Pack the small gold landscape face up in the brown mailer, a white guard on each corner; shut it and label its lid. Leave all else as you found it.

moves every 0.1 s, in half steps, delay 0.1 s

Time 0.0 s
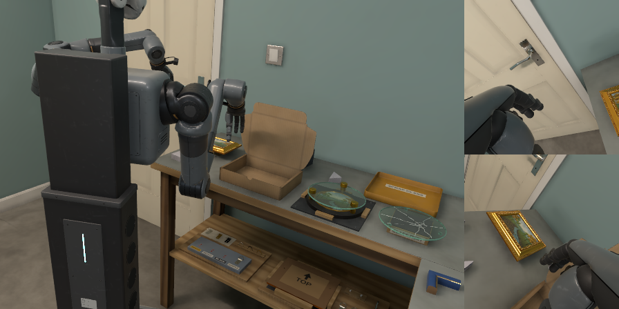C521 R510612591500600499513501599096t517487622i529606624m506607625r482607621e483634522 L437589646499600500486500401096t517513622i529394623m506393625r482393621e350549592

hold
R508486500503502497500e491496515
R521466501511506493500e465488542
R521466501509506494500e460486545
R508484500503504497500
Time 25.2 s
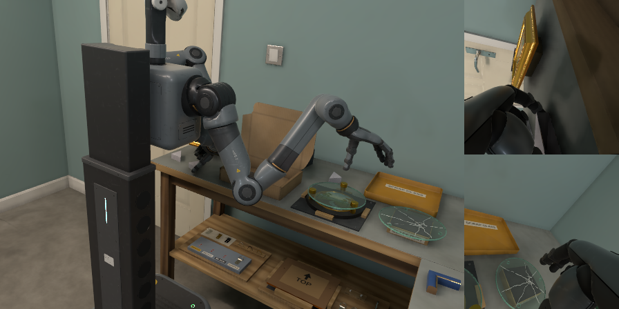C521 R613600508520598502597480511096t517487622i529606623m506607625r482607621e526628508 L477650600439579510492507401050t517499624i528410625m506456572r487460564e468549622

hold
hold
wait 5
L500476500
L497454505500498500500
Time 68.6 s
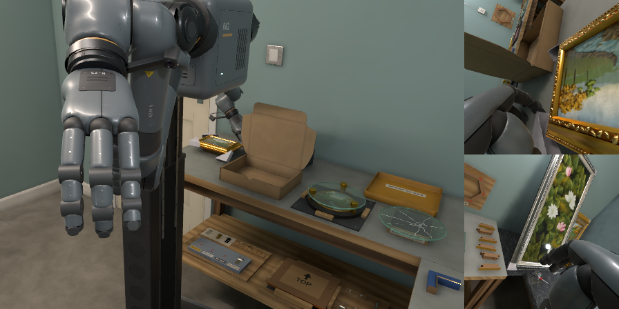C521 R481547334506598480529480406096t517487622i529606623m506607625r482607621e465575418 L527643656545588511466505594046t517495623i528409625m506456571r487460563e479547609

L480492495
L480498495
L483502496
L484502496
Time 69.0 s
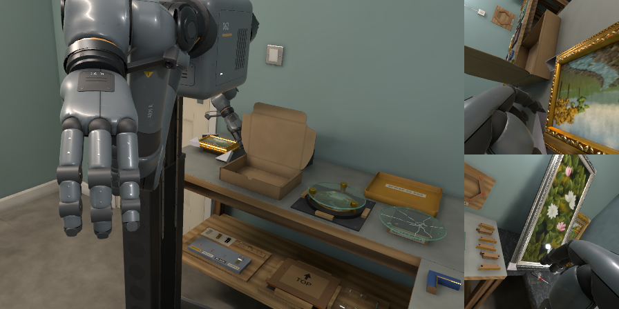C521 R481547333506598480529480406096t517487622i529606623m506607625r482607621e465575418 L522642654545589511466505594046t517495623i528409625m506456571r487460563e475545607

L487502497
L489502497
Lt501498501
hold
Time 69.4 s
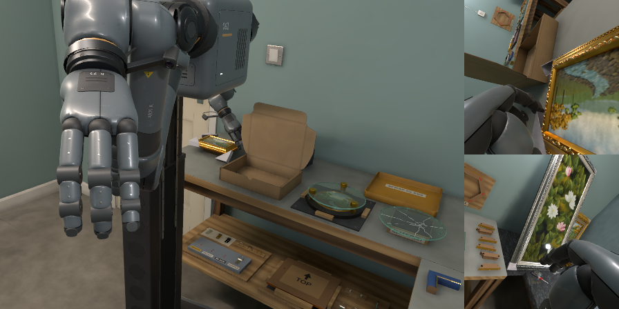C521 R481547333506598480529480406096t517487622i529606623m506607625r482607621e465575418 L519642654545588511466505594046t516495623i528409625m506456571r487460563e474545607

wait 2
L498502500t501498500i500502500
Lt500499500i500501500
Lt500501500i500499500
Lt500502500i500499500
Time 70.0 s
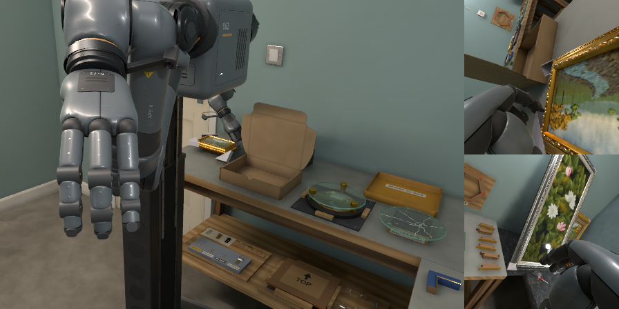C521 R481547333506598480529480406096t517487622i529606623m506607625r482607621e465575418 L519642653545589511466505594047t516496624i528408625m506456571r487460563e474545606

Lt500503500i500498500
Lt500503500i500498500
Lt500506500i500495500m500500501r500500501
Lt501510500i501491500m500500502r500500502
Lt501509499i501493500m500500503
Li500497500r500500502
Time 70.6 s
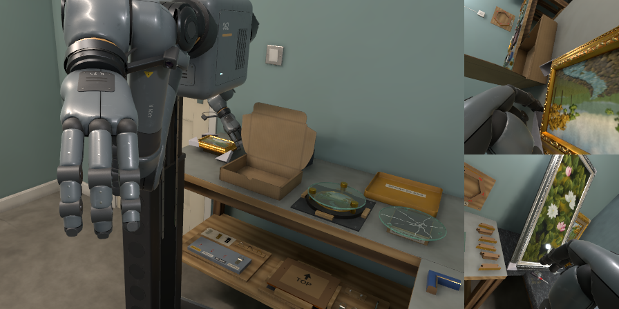C521 R481547333506598480529480406096t517487622i529606623m506607625r482607621e465575418 L518642654545589511466505594058t516503624i528401625m506456572r487460564e474545606

hold
Lm500500501r500500501
Lt500501500i500501500
hold
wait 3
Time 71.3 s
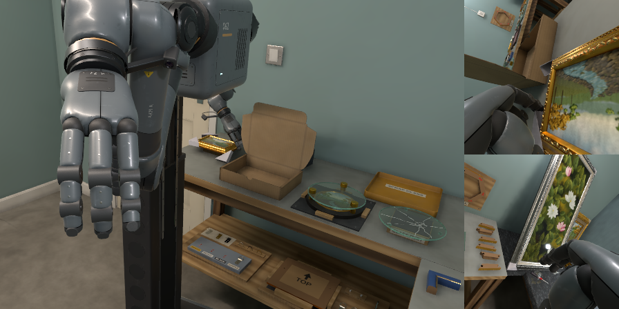C521 R481547333506598480529480406096t517487622i529606623m506607625r482607621e465575418 L519642654545589511466505594065t517509623i529398625m506456575r487460566e474545606

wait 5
L500496500
L500478500
L500458500e470484487
L500452498e468490479
L500458498e475496482
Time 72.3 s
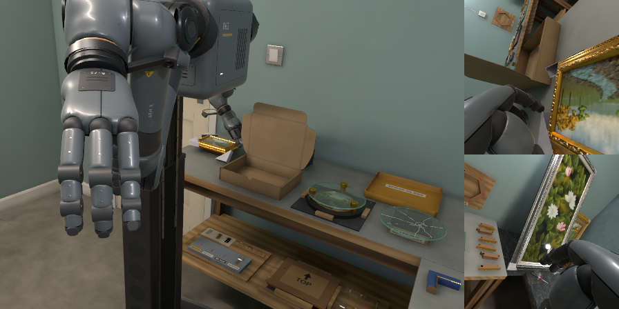C521 R481547334506598480529480406096t517487622i529606623m506607625r482607621e465575418 L519638654545589511466505594065t517509623i529398625m506456575r487460566e471543605

L500474500e487502489
Le497504497
hold
hold
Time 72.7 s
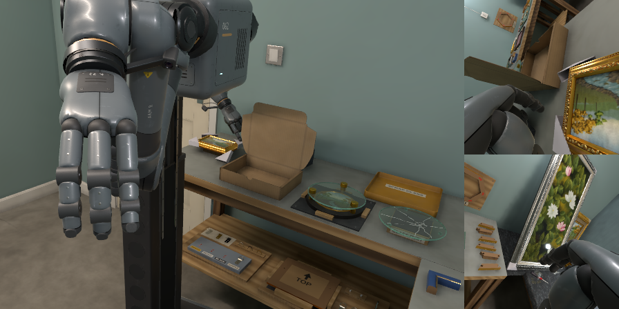C521 R481547333506598480529480406096t517487622i529606623m506607625r482607621e465575418 L518632653545589511466505594065t517509623i529398625m506456575r487460566e467543602

B499500501
B491500508
B476500521
R495498503 L492500502 B460499536
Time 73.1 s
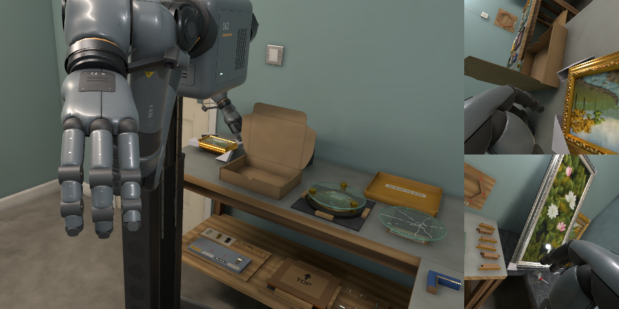C521 R481548334506598481529480406096t517487622i529606623m506607625r482607621e464575419 L517632654545589511466505594065t517509623i529398625m506456575r487460566e466543603

B452498545
R485494508 L485502506 B452498544
B459498535
B472499523
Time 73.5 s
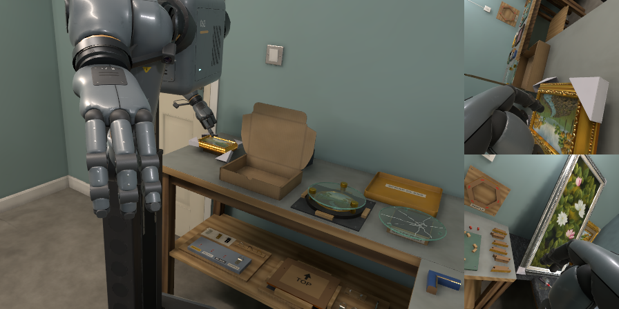C521 R482547342509598481540479411096t517487622i529606623m506607625r482607621e457575424 L480632664543589516455506589065t517509623i529398625m506456575r487460566e437543607

R516508490 B489499509
R513506493 L515498496
hold
hold
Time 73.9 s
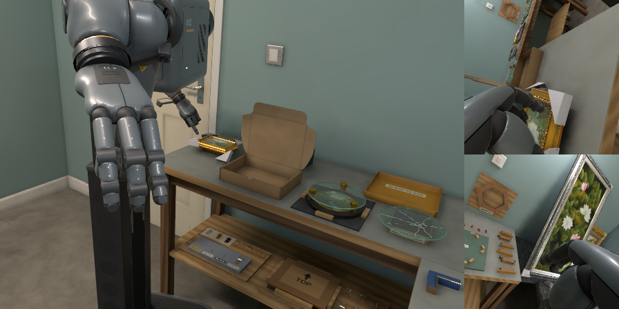C521 R483548344509598482544480412096t517487622i529606623m506607625r482607621e454575426 L467632666543588519451506587065t517509623i529398625m506456575r487460566e426543608

hold
hold
hold
hold
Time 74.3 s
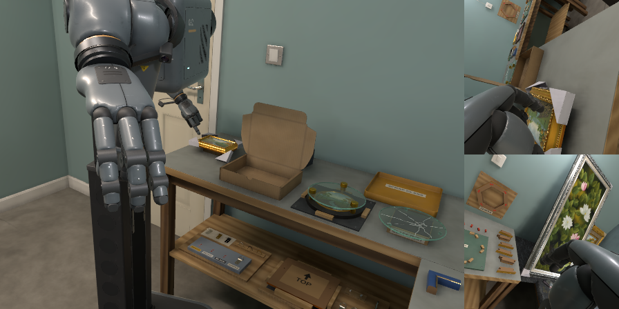C521 R482547344509598482543479412096t517487622i529606623m506607625r482607621e454575426 L468632666543589518451506587065t517509623i529398625m506456575r487460566e426543608

hold
hold
L503498495499508502500t500494501i500505501e504506501 B500500500
L510496489496518507500t500495501i500504501e511512501
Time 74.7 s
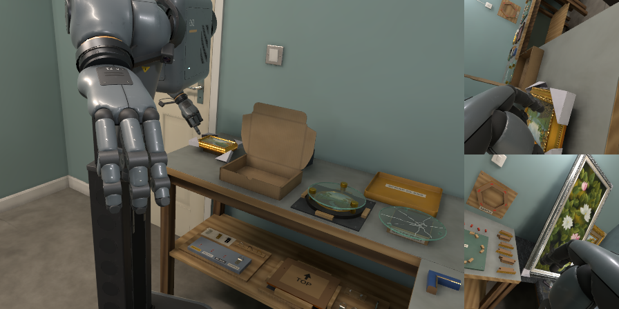C521 R483548344509598482543480412096t517487622i529606623m506607625r482607621e454575426 L469632666543589518451505587065t517509623i529398625m506456575r487460566e426543608

L521492484493528514500t500496501m500500498r500500499e518516508
L531488477493540520500i500501500m500500501r500500501e521506519
L537488466494552524500t500498500i500501500m500500499r500500499
L536490454492558525500m500500499r500500498
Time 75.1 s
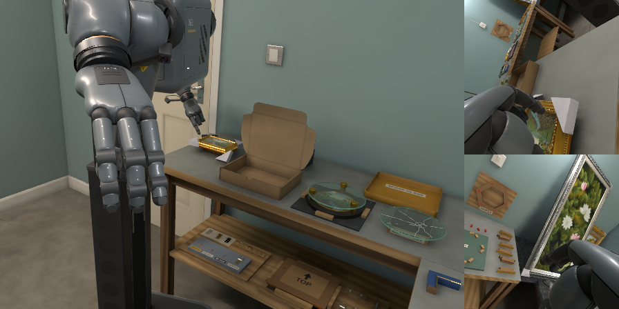C521 R483547344509598482543480412096t517487622i529606623m506607625r482607621e454575426 L472630662536593506470505595058t517504624i528403626m506456574r487460566e429545610

L528490439494560524500t500500499m500500501r500500501
L523492428496562524500t500499500i500501500m500500501r500500501
L517494421498562523500i500502500m500500499r500500499
L515494420499562521500t500499500i500499500m500499500r500500501
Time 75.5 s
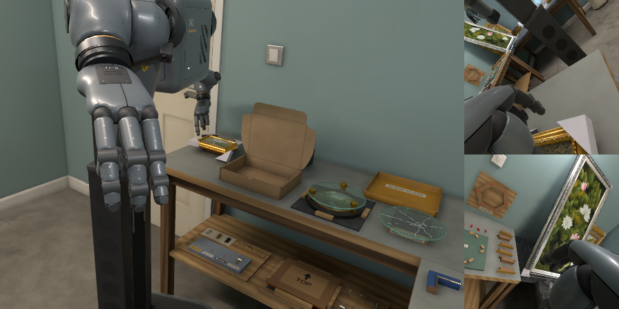C521 R483547344509598482543480412096t517487622i529606623m506607625r482607621e454575426 L478629649517598490514508599056t517503624i528403626m506456575r487460566e432542615

L510496419501564520500t500498500i501500500m500500499r500500499
L505496422505564519500t500501500m500500501r500500501e511468528
L496494429506564517500t500499500i500502500m500501500e514464531
L489492433508564515500t500502500i500500499m500500501r500500501e515470527
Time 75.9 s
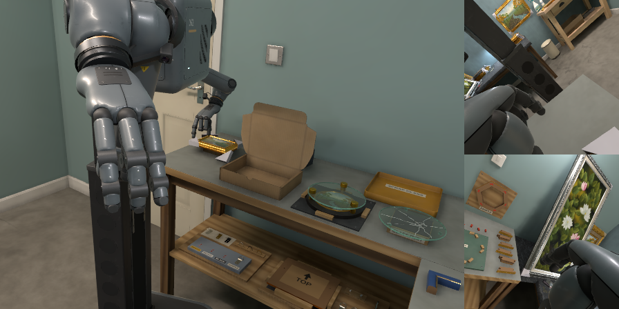C521 R483547344509598482543480412096t517487622i529606623m506607625r482607621e454575426 L479628631496599489558511581055t517501624i528404626m506456574r487460566e433536619

L487492435512564514500
L488494437513564511500
L490498447515562509500
L499502457518562506500
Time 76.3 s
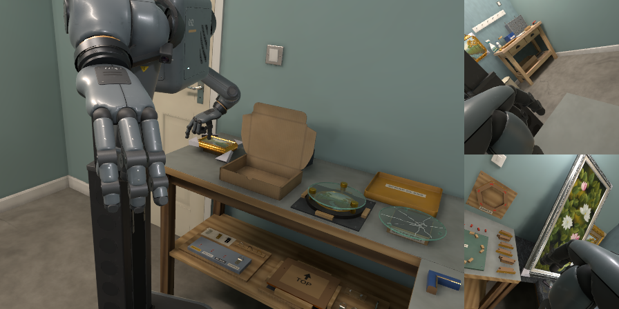C521 R483547344509598482543480412096t517487622i529606623m506607625r482607621e454575426 L476626617484599503588514545056t517503624i528404625m506456575r487460567e437531625

L509508469523562500500
L519516479525562494500e550520518
L541528492528556487500e550538508
L561538503530548480500
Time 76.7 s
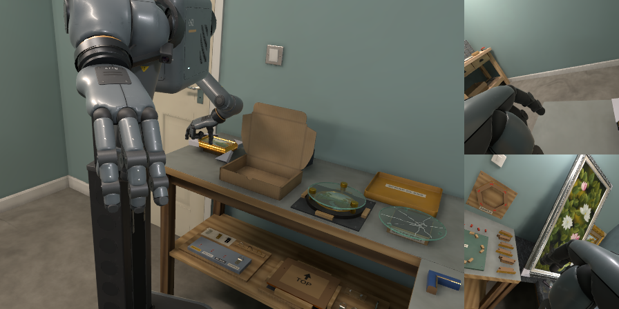C521 R483547344509598482543480412096t517487622i529606623m506607625r482607621e454575426 L478628611490596526599510502057t517503624i528404625m506456575r487460567e448532631

L571544511527538477500
L570544517523530476500
L553534515516520481500
L535522509511512487500
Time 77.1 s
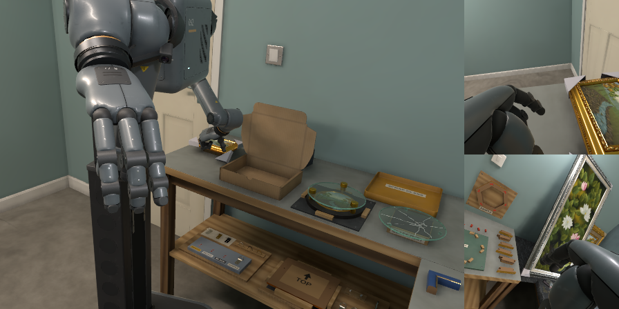C521 R483547344509598482543480412096t517487622i529606623m506607625r482607621e454575426 L493636614516588544596497472057t517503624i528404625m506456575r487460567e459543630

L515510502504506493500
hold
L500498500
hold
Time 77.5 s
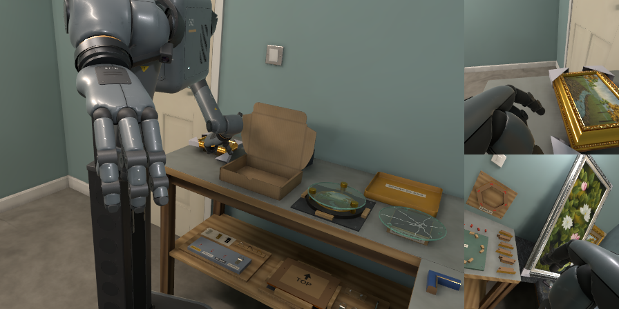C521 R483547344509598482543480412096t517487622i529606623m506607625r482607621e454575426 L498639615524585547594492466057t517503624i528404625m506456575r487460567e461545629

L500504502
L505520505
L510534508500502500500
L513542509
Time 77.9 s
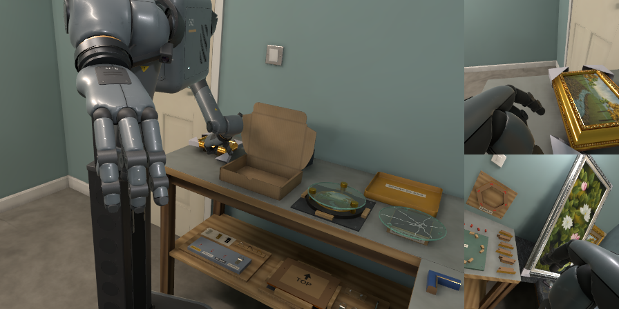C521 R483547344509598482543480412096t517487622i529606623m506607625r482607621e454575426 L498641615524585547594492466057t517503624i528404625m506456575r487460567e462546629

L513540511e509526485
L508534508
L503526505
L500514502
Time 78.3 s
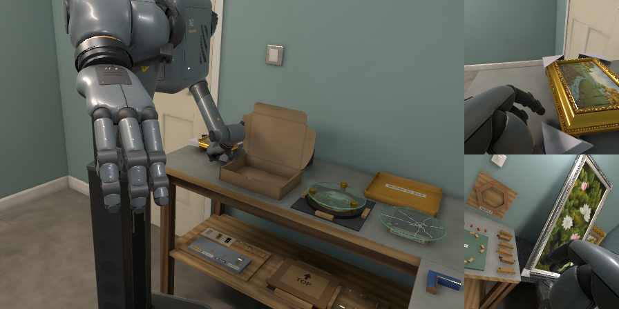C521 R483547344509598482543480412096t517487622i529606623m506607625r482607621e454575426 L501649618524585547594492465057t517503624i528404625m506456575r487460567e464551626

hold
hold
Lt500498500i500504501
Lt500493500i499510501
Lt500489500i499513500
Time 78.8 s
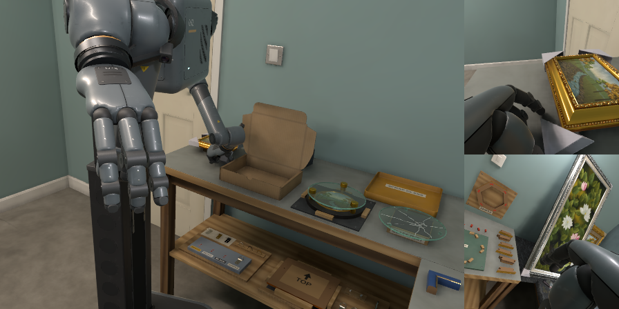C521 R483547344509598482543480412096t517487622i529606623m506607625r482607621e454575426 L501651618524585547594492465056t517503624i528405625m506456575r487460567e465552626

Lt500490500
Lt499490500i499509500
Lt500492500
Lt500501500i500503500
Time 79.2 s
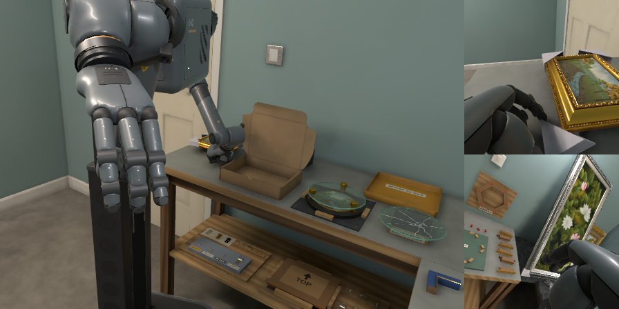C521 R483547344509598482543480412096t517487622i529606623m506607625r482607621e454575426 L501651618524585547594492465037t517491624i527418625m506456575r487460567e465552626

Lt501501500i500503500m500500498r500500498
Lt501500500m500500497r500500497
Lt500498500
Lt500497500i500502500m500500497r500500498
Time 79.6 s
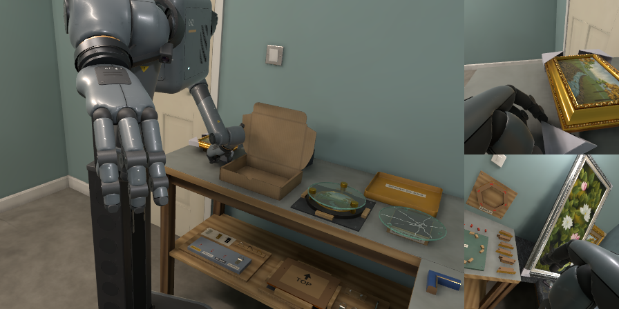C521 R483547344509598482543480412096t517487622i529606623m506607625r482607621e454575426 L501651618524585547594492465036t517491624i526421625m506456573r487460565e465552626

Lt500497500r500499498
Li500503500
hold
Li500503499
Lt500497499
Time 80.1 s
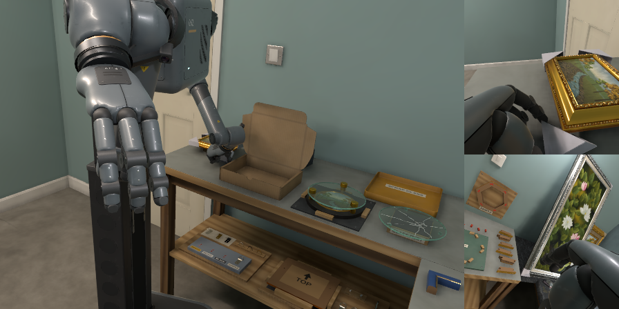C521 R483547344509598482543480412096t517487622i529606623m506607625r482607621e454575426 L501651618524585547594492465035t517491624i526421625m506456570r487459562e465552626

Lt500496500
hold
hold
hold
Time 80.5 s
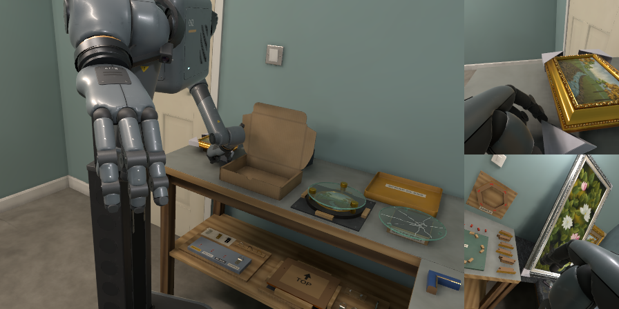C521 R483547344509598482543480412096t517487622i529606623m506607625r482607621e454575426 L501651618524585547594492465034t517490624i526421625m506456570r487459562e465552626

hold
hold
L493500489
L486500477
L482498471
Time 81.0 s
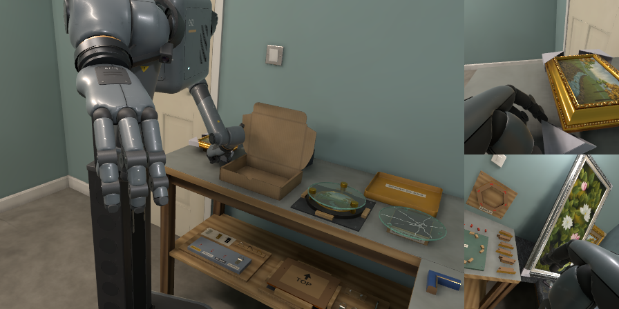C521 R483547344509598482543480412096t517487622i529606623m506607625r482607621e454575426 L501651617524585547594492465034t517490624i526421625m506456570r487459562e464552625

L480494470
L475480467499500502500
L467466469495500503500
L446464481485502508500
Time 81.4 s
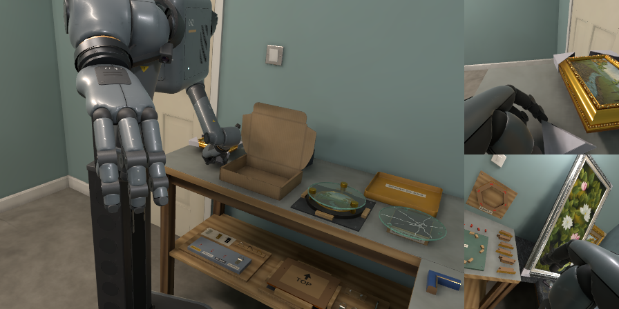C521 R483547344509598482543480412096t517487622i529606623m506607625r482607621e454575426 L496649610524585546594493465034t517489624i526421625m506456570r487459562e462553624

L424472495474504511500e460430531
L418480502467506515500e465420534
L424488503467506517500
L433494503468506519500
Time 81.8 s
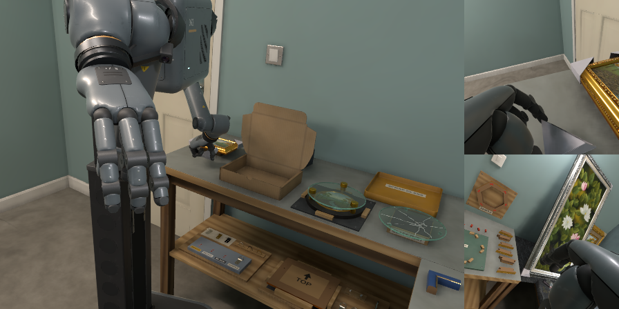C521 R483547344509598482543480412096t517487622i529606623m506607625r482607621e454575426 L481643607518594530593494464034t517489624i526421625m506456570r487459562e455540630

L439498503468506519500
L445502504470506520500e525446525
L452502504471506522500e554456525
L459502508471504524500e564462523
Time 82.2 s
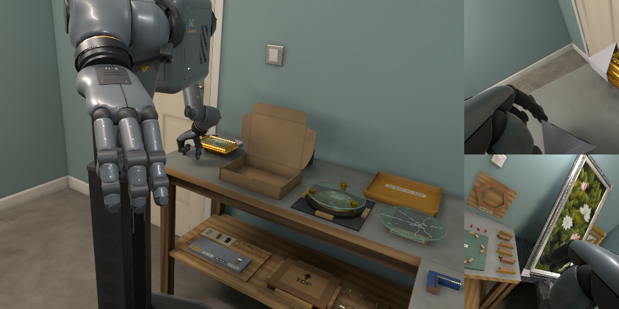C521 R483547344509598482543480412096t517487622i529606623m506607625r482607621e454575426 L467642607505600507592498461034t517489624i526421625m506456570r487459562e457526636

L468504510473504523500
L480516509480504520500
L487528505487502514500
L492530502493500506500
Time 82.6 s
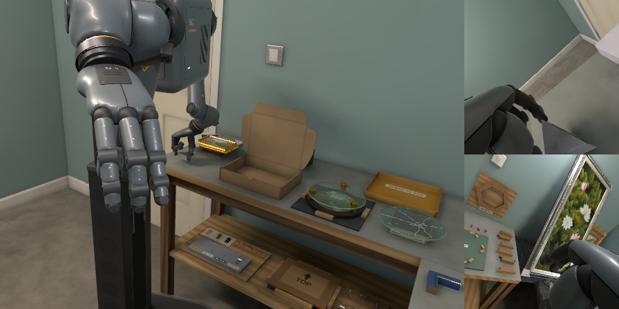C521 R483547344509598482543480412096t517487622i529606623m506607625r482607621e454575426 L459644608488599488590506458034t517489624i526421625m506456570r487459562e466522639

L498524500
L500514500
hold
Li500503500
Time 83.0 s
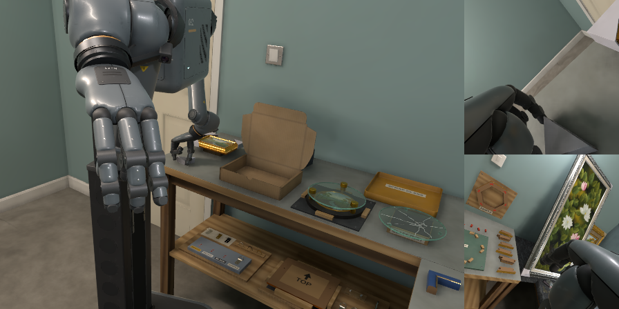C521 R483547344509598482543480412096t517487622i529606623m506607625r482607621e454575426 L458649608485598485590507457032t517488624i526423624m506456570r487459562e465526638

Lt500499499i500502500
Lt500502500i501494501m500500505r500501505
Lt500509500i501487501
Lt500514500i502483500
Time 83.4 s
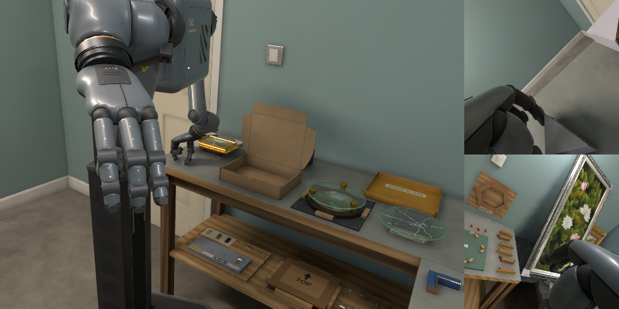C521 R483547344509598482543480412096t517487622i529606623m506607625r482607621e454575426 L458649608486598485590507457030t517487624i526424625m506456571r487459563e465526638

Lt500517500i502483500m500500501r500500501
Lt500515499i501485499
hold
hold
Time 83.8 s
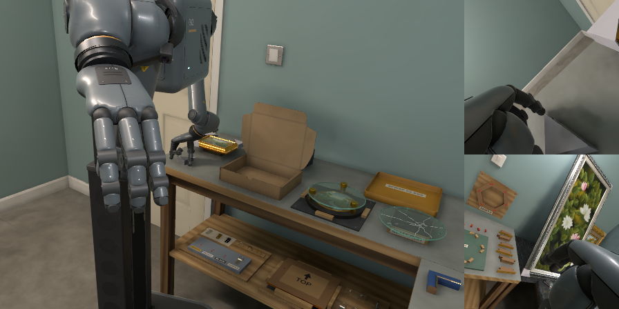C521 R483547344509598482543480412096t517487622i529606623m506607625r482607621e454575426 L458649608486598485590507457060t517505624i528402625m506456575r487460567e465526638

Li500499500
hold
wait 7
L500496500
L500476502
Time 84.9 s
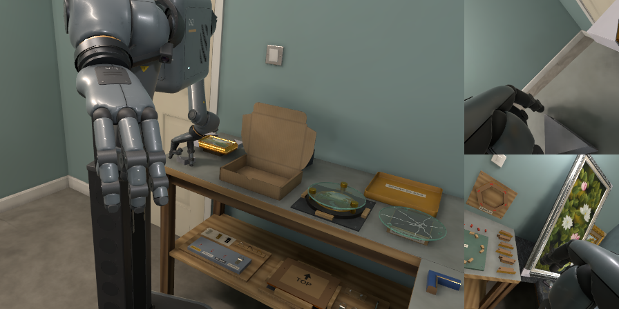C521 R483547344509598482543480412096t517487622i529606623m506607625r482607621e454575426 L458649608486598485590507457065t517509623i529398625m506456575r487460567e465526638

L501456504500498500500
L504450515509490502500e536448513
L507452529517478502500e546446511
L514458546525466502500
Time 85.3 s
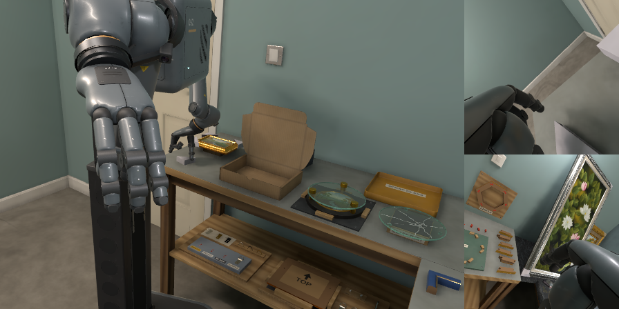C521 R483547344509598482543480412096t517487622i529606623m506607625r482607621e454575426 L458641610486598487592508461065t517509623i529398625m506456575r487460567e469518640

L514462554532456504500
L509466551538450505500
L505468542543448506500
L494472524545450507500
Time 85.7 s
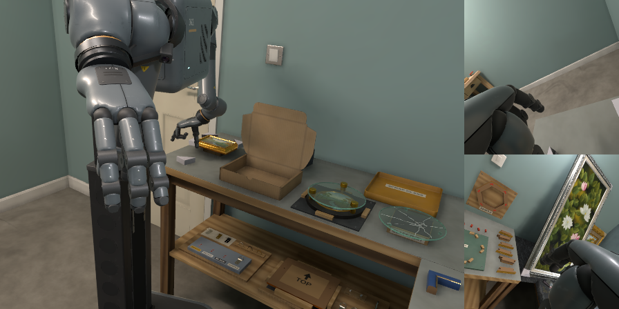C521 R483547344509598482543480412096t517487622i529606623m506607625r482607621e454575426 L460633621485599506599516493065t517509623i529398625m506456575r487460567e478508641

L486476510546450509500
L482478503547450507500
L482478501547452507500
L481480499548452508500
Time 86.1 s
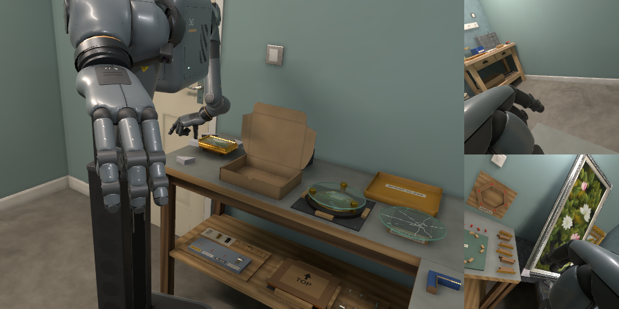C521 R483547344509598482543480412096t517487622i529606623m506607625r482607621e454575426 L458627626472591532592515536065t517509623i529398625m506456575r487460567e479506641

L483482498548450508500
L484482494548452508500
L485484489548454510500
L487486483548456510500
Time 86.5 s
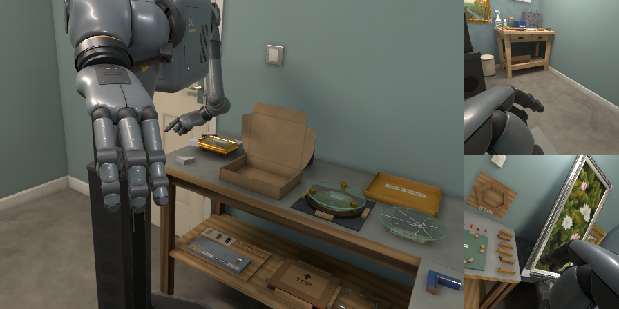C521 R483547344509598482543480412096t517487622i529606623m506607625r482607621e454575426 L453622626452573549572500570065t517509623i529398625m506456575r487460567e479506641

L488486476551456512500
L487488474551456514500
L489490474551458514500
L489490472551458514500
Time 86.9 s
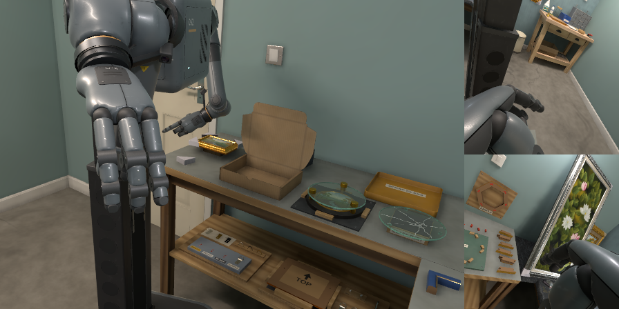C521 R483547344509598482543480412096t517487622i529606623m506607625r482607621e454575426 L450618621430548553547475585065t517509623i529398625m506456575r487460567e477510641

L487488474551458514500
L487488474553456513500
L488488476553456513500
L490490478551458514500
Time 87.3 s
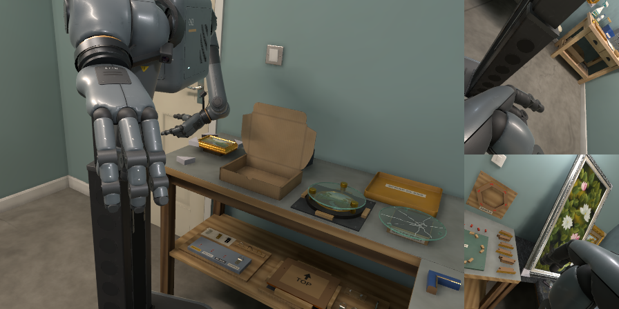C521 R483547344509598482543480412096t517487622i529606623m506607625r482607621e454575426 L446614615411520541524445580065t517509623i529398625m506456575r487460567e476511641

L493494479551458514500
L497498480552458516500
L502504483552460518500e487510499
L508510483553460520500
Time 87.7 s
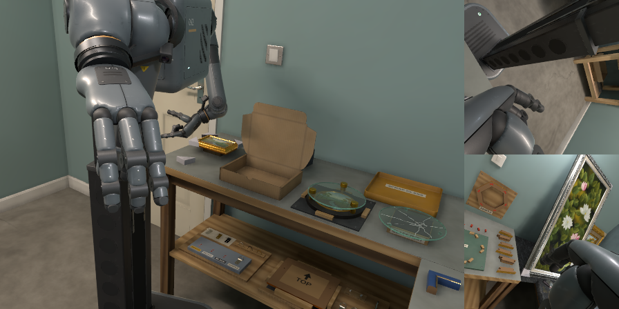C521 R483547344509598482543480412096t517487622i529606623m506607625r482607621e454575426 L444612609401498514509419557065t517509623i529398625m506456575r487460567e475511641

L510514483551460522500
L511514485551462522500
L511514485551462522500
L511514485551462520500
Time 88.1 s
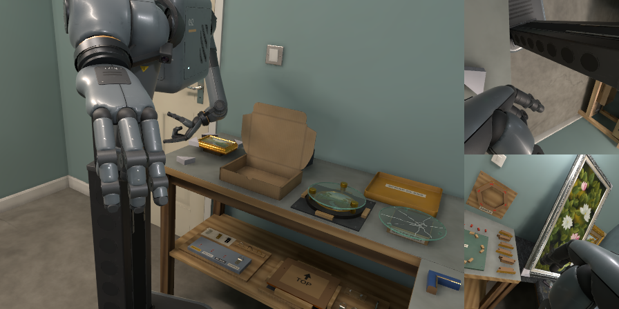C521 R483547344509598482543480412096t517487622i529606623m506607625r482607621e454575426 L446614604403483481512404524065t517509623i529398625m506456575r487460567e473515640

L511512485551460520500
L509512485551460522500
L509512485553462522500
L508510483553462522500
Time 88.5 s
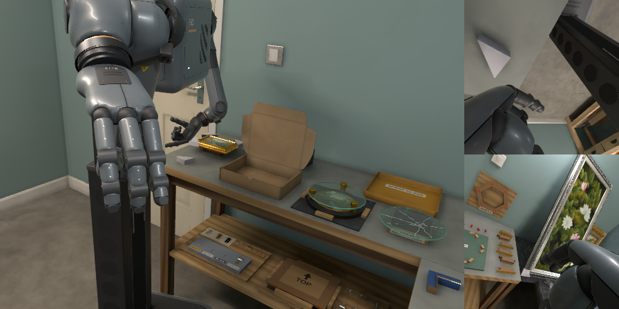C521 R483547344509598482543480412096t517487622i529606623m506607625r482607621e454575426 L449617600417483447526404491065t517509623i529398625m506456575r487460567e472515640

L509510487551460522500
L511514495549460522500
L511516503549460522500
L509518512548460525500
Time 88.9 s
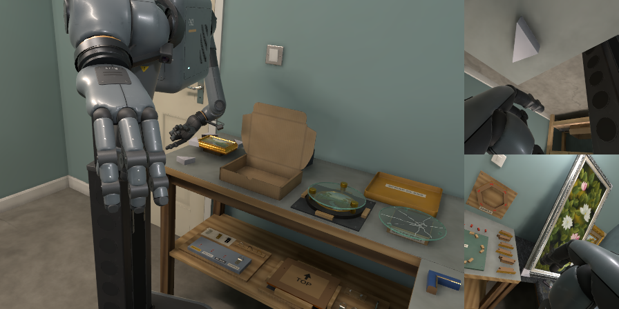C521 R483547344509598482543480412096t517487622i529606623m506607625r482607621e454575426 L452620596438497421548419466065t517509623i529398625m506456575r487460567e473513641

L512522522548458527500
L513526528546458527500
L512526530544458528500
L511524528546458527500
